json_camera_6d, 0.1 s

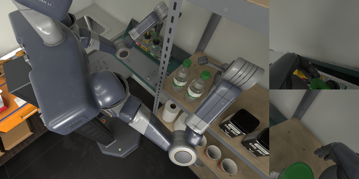R 348 -31 580, 6 49 87, 58 -73 36, 96, tips 15 -12 123, 21 106 124, 4 106 125, -13 107 122, -28 104 102. L 158 -398 929, 3 51 86, 4 86 -51, 20, tips 15 -27 125, 23 -63 125, 6 -62 125, -10 -43 56, -22 -42 51. Base. Camera 1744, -7 -48 -87
{"right": {"position": [0.348, -0.031, 0.580], "rotation": [-0.811, -0.484, 0.330, 0.582, -0.727, 0.364], "gripper": 0.096, "thumb": [0.015, -0.012, 0.123], "index": [0.021, 0.106, 0.124], "middle": [0.004, 0.106, 0.125], "ring": [-0.013, 0.107, 0.122], "little": [-0.028, 0.104, 0.102]}, "left": {"position": [0.158, -0.398, 0.929], "rotation": [0.999, -0.051, -0.002, 0.043, 0.859, -0.510], "gripper": 0.020, "thumb": [0.015, -0.027, 0.125], "index": [0.023, -0.063, 0.125], "middle": [0.006, -0.062, 0.125], "ring": [-0.010, -0.043, 0.056], "little": [-0.022, -0.042, 0.051]}, "base": [0.000, 0.000, 0.000]}

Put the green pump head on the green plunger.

{"right": {"position": [0.348, -0.031, 0.580], "rotation": [-0.811, -0.484, 0.330, 0.582, -0.727, 0.363], "gripper": 0.096, "thumb": [0.015, -0.012, 0.123], "index": [0.021, 0.106, 0.124], "middle": [0.004, 0.106, 0.125], "ring": [-0.013, 0.107, 0.122], "little": [-0.028, 0.104, 0.102]}, "left": {"position": [0.158, -0.394, 0.934], "rotation": [0.999, -0.051, -0.002, 0.043, 0.859, -0.511], "gripper": 0.006, "thumb": [0.017, -0.049, 0.118], "index": [0.022, -0.054, 0.122], "middle": [0.006, -0.050, 0.120], "ring": [-0.010, -0.043, 0.056], "little": [-0.021, -0.042, 0.051]}, "base": [0.000, 0.000, 0.000]}
